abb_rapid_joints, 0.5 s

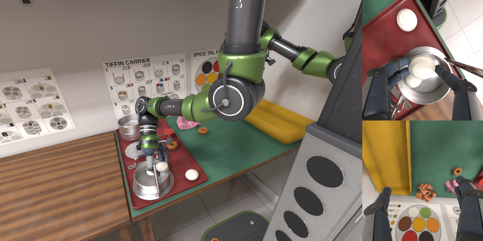R joints -17 -11 123 -44 -104 -94, 417 -202 303, 18 0 -98, -17 99 -3, 126, tips 0 -75 146, 12 74 147, -12 74 147. L joints 28 -10 86 -33 -103 -72, 251 364 87, -16 -18 -97, -78 63 1, 48, tips 0 32 145, 12 -34 146, -12 -32 147. Torso joints 838. Base. Camera -228 466 570, 80 -33 -50, -40 -92 -4
T_ROB_R: MoveAbsJ [-17.3,-10.7,123.4,-44.4,-104.1,-93.5], vmax, fine, tool0;
T_ROB_R: g_MoveTo 126.1;
T_ROB_R: Set_thumb [0.0,-74.9,145.6];
T_ROB_R: Set_index [11.5,73.6,146.7];
T_ROB_R: Set_middle [-11.5,73.7,146.7];
T_ROB_L: MoveAbsJ [28.1,-9.8,85.6,-32.8,-103.3,-71.7], vmax, fine, tool0;
T_ROB_L: g_MoveTo 48.1;
T_ROB_L: Set_thumb [0.0,32.2,145.4];
T_ROB_L: Set_index [11.5,-33.6,146.5];
T_ROB_L: Set_middle [-11.5,-32.4,146.6];
Set_torso [837.5];
Set_base [0.0,0.0,0.0];

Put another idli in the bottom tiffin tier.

T_ROB_R: MoveAbsJ [-17.3,-10.8,123.5,-44.4,-104.1,-93.5], vmax, fine, tool0;
T_ROB_L: MoveAbsJ [31.2,-6.2,75.2,-33.4,-97.3,-70.5], vmax, fine, tool0;
T_ROB_L: g_MoveTo 33.2;
T_ROB_L: Set_thumb [0.0,27.9,144.6];
T_ROB_L: Set_index [11.5,-30.3,146.0];
T_ROB_L: Set_middle [-11.5,-30.1,146.1];
